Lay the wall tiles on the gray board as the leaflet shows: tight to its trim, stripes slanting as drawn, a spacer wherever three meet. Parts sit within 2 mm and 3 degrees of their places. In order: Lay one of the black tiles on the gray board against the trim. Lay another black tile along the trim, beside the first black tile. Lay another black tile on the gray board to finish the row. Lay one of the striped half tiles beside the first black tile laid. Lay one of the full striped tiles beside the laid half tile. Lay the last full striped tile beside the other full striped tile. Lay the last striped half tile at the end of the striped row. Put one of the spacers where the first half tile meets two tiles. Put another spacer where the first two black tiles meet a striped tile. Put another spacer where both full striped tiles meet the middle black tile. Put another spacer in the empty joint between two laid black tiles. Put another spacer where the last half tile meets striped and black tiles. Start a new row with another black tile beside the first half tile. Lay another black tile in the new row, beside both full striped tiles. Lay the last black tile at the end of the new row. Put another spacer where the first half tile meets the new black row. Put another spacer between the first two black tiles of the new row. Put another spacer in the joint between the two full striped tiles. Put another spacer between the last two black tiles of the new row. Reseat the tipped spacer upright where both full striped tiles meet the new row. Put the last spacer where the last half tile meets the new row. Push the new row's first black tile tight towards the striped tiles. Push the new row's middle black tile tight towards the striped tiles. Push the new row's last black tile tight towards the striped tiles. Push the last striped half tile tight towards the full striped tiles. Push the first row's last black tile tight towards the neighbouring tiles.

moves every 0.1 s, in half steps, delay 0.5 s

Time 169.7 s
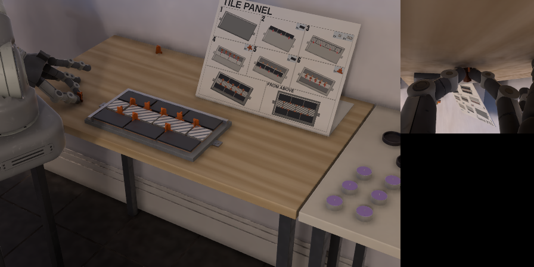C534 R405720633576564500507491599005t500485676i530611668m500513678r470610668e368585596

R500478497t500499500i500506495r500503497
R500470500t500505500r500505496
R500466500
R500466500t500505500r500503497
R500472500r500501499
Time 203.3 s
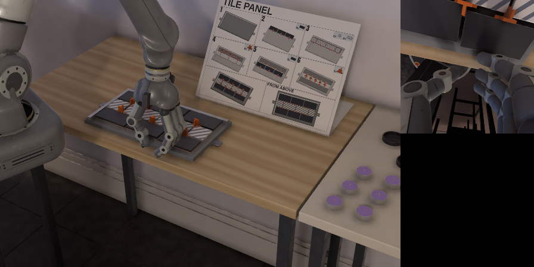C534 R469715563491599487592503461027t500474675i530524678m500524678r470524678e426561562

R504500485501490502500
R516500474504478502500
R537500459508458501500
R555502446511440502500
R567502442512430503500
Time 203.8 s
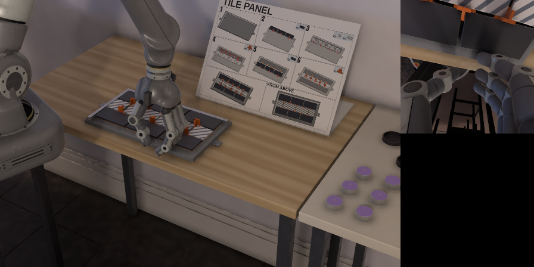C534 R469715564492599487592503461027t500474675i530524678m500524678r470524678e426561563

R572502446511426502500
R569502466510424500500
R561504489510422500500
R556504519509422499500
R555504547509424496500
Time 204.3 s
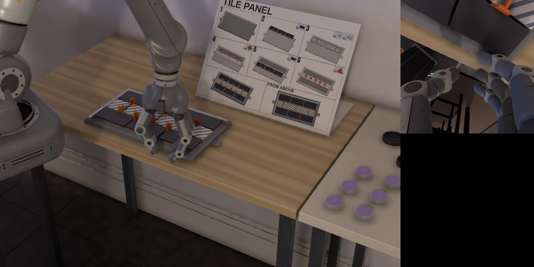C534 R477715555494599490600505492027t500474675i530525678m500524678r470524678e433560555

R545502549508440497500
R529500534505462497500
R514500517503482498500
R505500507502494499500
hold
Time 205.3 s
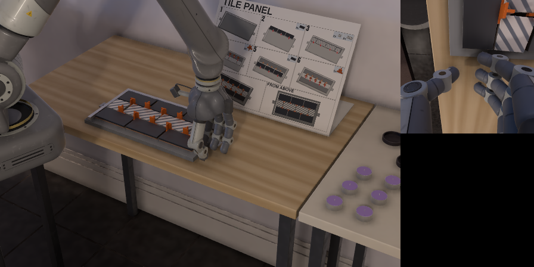C534 R503716558500600500553500585027t500474675i530525678m500524678r470524678e449566540

R515500507
R529500516
R535500532
R532500541
R512500533
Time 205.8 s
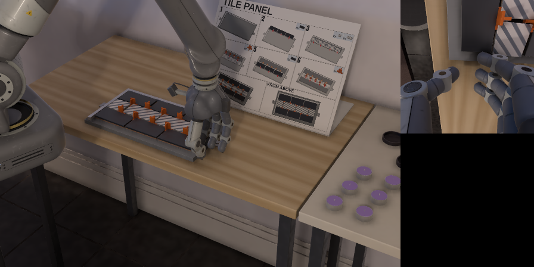C534 R501716559500600500553500584027t500474675i530525678m500524678r470524678e448565541

R491500519
R489498505
R497498502
R514500510i500499500
R527500517
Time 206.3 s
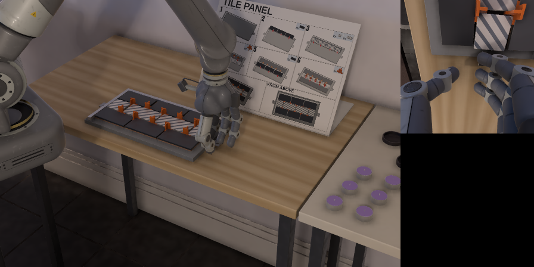C534 R508716566500600500554500584027t500474675i530525678m500524678r470524678e452569544

R532500531
R530502542
R513500532
R494500516
R492498506
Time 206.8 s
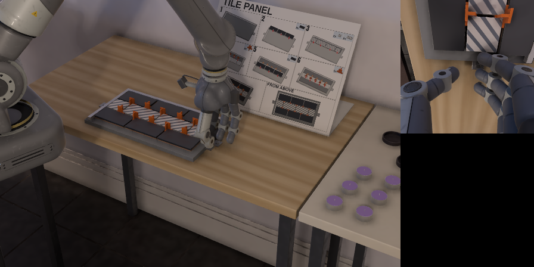C534 R508716569500600500554500584027t500474675i530525678m500524678r470524678e452569546

Ri500501500
R503500498
R507500495
hold
R502500499
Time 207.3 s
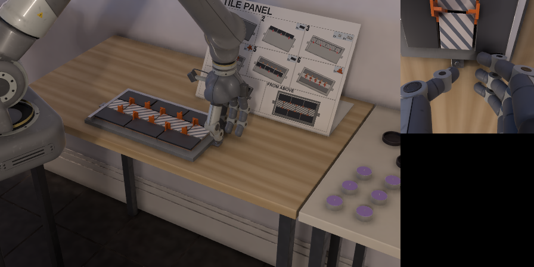C534 R513716577500600500553500585027t500474675i530524678m500524678r470524678e454572550

hold
hold
R502490499t500491501i500508500m500509500r500509500
R500478500500498500500t500482501i500517500m500517500r500517500
R491456504500490500500t500475500i500523500m500524500r500524500
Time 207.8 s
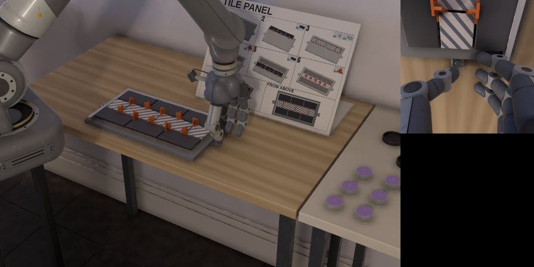C534 R513716577500600500553500585027t500474675i530525678m500524678r470524678e454572550

R477438509500478500500t500473500i500526500m500526500r500526500
R457428519500458500500t500472500i500527500m500527500r500527500
R438428527498438501500t500473500i500527500m500527500r500527500
R426426533498428501500t500471499i500522500m500525499r500527499
R418426536498424501500t500474500i500522500m500525499r500525499
R415426536498422501500i500514500
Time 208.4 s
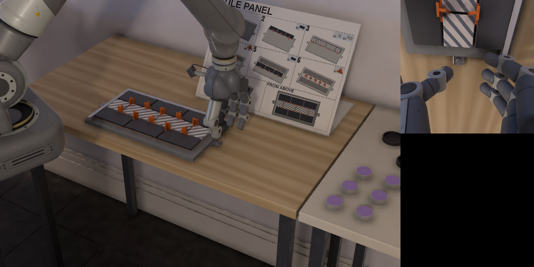C534 R512711577500600500551500586057t500460676i530540678m500539679r470540678e451569548

R415430539500422503500t500492500i500509499m500509499
R416446538500422503500t500495499i500505499m500502500
R418464536498424501500
R426482533498430501500
R437496528500438503500
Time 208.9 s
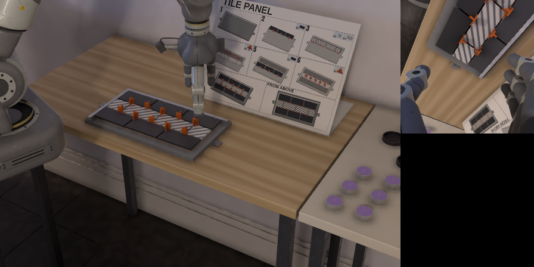C534 R495690584501600500495500600141t500418677i530579679m500581679r470583678e433557541

R460500519500458503500
R480500510500478503500
R492500503501492502500
hold
hold
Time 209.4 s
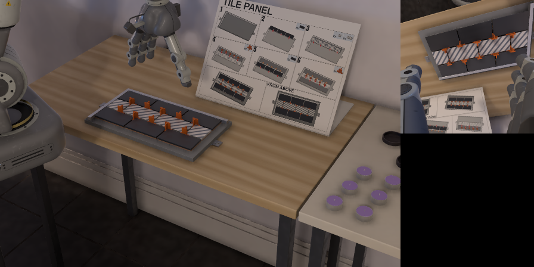C534 R472677594501600500429501570153t500407676i530590678m500591678r470590678e416550536

hold
hold
hold
hold
hold
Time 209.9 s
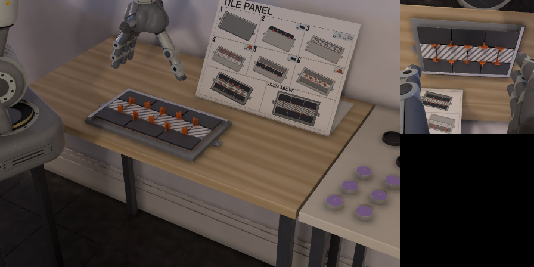C534 R466677596500600500415500553153t500407676i530590678m500590678r470590678e414549536

hold
hold
hold
hold
hold
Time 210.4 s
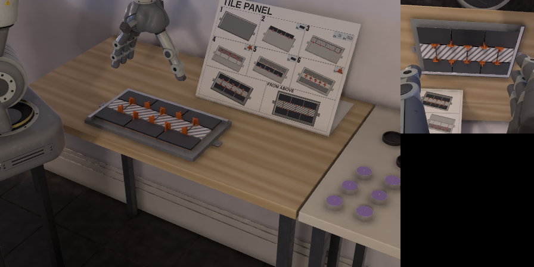C534 R466677596500600500416500554153t500407676i530590678m500590678r470590678e415549536

hold
hold
hold
hold
hold
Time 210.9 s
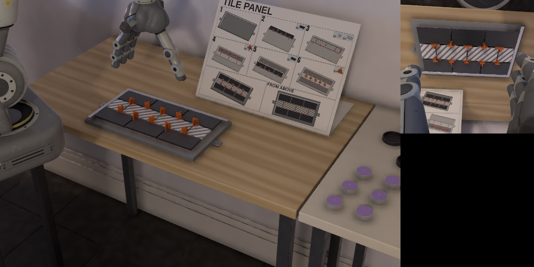C534 R466677596500600500416500554153t500407676i530590678m500590678r470590678e415549536

done
